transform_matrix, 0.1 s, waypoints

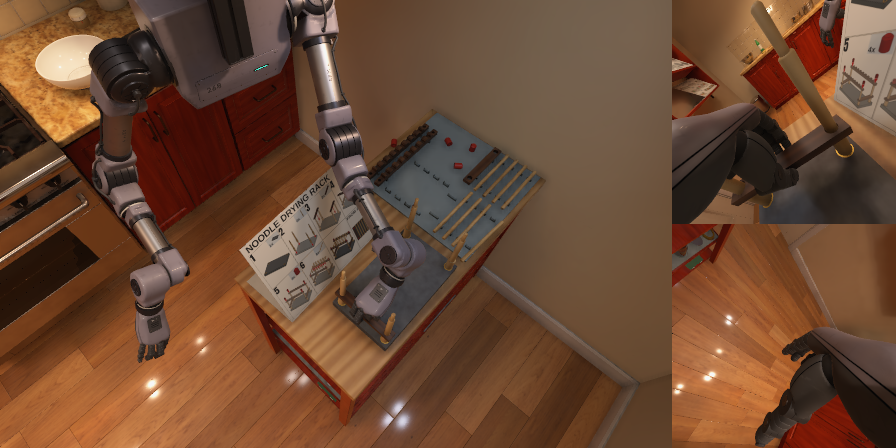R 299 -495 46, -40 -46 -79, 91 -8 -41, 96, tips 15 -12 123, 26 105 124, 5 106 125, -16 106 122, -40 102 103. L 593 13 90, 2 -14 -99, -21 97 -14, 27, tips 15 -25 124, 22 -67 125, 5 -67 126, -12 -43 56, -28 -40 51. Base. Camera 865 -268 1204, -42 29 -86, 57 82 0
right matrix: -0.122 0.909 -0.397 0.299 0.882 -0.084 -0.463 -0.495 -0.455 -0.407 -0.792 0.046; gripper: 0.096; thumb: 0.015 -0.012 0.123; index: 0.026 0.105 0.124; middle: 0.005 0.106 0.125; ring: -0.016 0.106 0.122; little: -0.040 0.102 0.103
left matrix: -0.977 -0.210 0.024 0.593 -0.211 0.968 -0.136 0.013 0.005 -0.138 -0.990 0.090; gripper: 0.027; thumb: 0.015 -0.025 0.124; index: 0.022 -0.067 0.125; middle: 0.005 -0.067 0.126; ring: -0.012 -0.043 0.056; little: -0.028 -0.040 0.051
base: 0.000 0.000 0.000

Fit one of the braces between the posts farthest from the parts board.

left matrix: -0.977 -0.210 0.026 0.593 -0.212 0.968 -0.136 0.013 0.003 -0.138 -0.990 0.090; gripper: 0.033; thumb: 0.015 -0.021 0.124; index: 0.022 -0.071 0.125; middle: 0.005 -0.072 0.126; ring: -0.012 -0.042 0.059; little: -0.028 -0.039 0.052
